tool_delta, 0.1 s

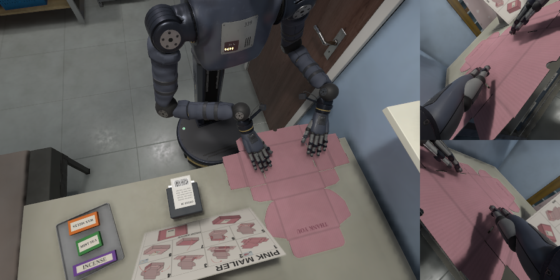R 227 920 335, 6 99 -10, 54 -12 -83, 25, tips 56 104 75, 26 142 98, 6 144 111, -18 144 98, -40 123 85. L 485 924 410, -3 99 -14, 14 14 98, 25, tips 55 -104 74, 27 -143 97, 6 -144 111, -18 -144 99, -40 -123 85. Base. Camera 1739, 3 92 39, 100 -4 0

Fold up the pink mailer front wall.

R499539481502499506503t500500500i500500500m499506494r500501499l500500500 L521533489508503511503t499500500i500500500m499493494r500499498l500500500 B500500500
